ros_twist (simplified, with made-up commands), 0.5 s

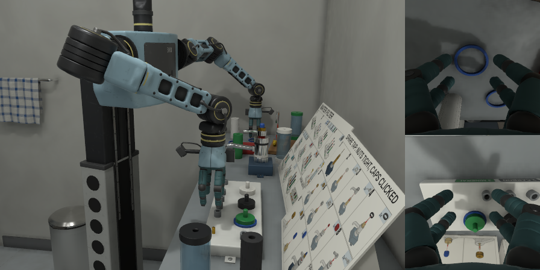R 399 -248 101, 0 0 -100, -26 97 0, 50, tips 18 -33 131, 19 33 131, -19 33 131, -19 -33 131. L 251 675 40, 0 -1 -100, 26 -97 0, 54, tips 19 35 131, 19 -35 131, -19 -35 131, -19 35 131. Base. Camera 709 -1014 464, -39 89 -24, 92 40 0

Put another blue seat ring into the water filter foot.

right_twist: {linear: {x: 0.000, y: 0.000, z: 0.000}, angular: {x: 0.00, y: 0.00, z: 0.00}}
right_gripper: {position: 0.051}
right_thumb: {thumb_x: 0.000, thumb_y: 0.000, thumb_z: 0.000}
right_index: {index_x: 0.000, index_y: 0.000, index_z: 0.000}
right_middle: {middle_x: 0.000, middle_y: 0.000, middle_z: 0.000}
right_ring: {ring_x: 0.000, ring_y: 0.000, ring_z: 0.000}
left_twist: {linear: {x: -0.001, y: 0.001, z: -0.028}, angular: {x: 0.01, y: 0.00, z: 0.00}}
left_gripper: {position: 0.055}
left_thumb: {thumb_x: 0.000, thumb_y: 0.000, thumb_z: 0.000}
left_index: {index_x: 0.000, index_y: 0.000, index_z: 0.000}
left_middle: {middle_x: 0.000, middle_y: 0.000, middle_z: 0.000}
left_ring: {ring_x: 0.000, ring_y: 0.000, ring_z: 0.000}
cmd_vel: {linear: {x: 0.000, y: 0.000}, angular: {z: 0.000}}
